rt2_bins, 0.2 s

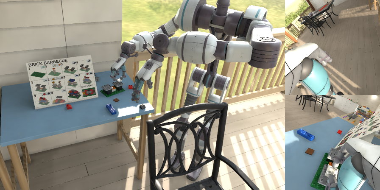R 305 -560 859, 11 16 -98, 94 -34 5, 13, tips 25 34 134, 26 79 136, 8 55 79. L 681 -127 1127, 0 0 -100, -100 0 0, 119, tips 21 13 152, 30 -130 154, 6 -130 154. Base. Camera 1585 394 1803, -72 -42 -56, -54 84 7

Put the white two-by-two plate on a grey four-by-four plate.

0 123 127 117 128 128 128 255 128 128 128 128 128 128 128 128 128 128 128 128 128 128 128 0 128 128 128 128 128 128 128 128 128 128 128 128
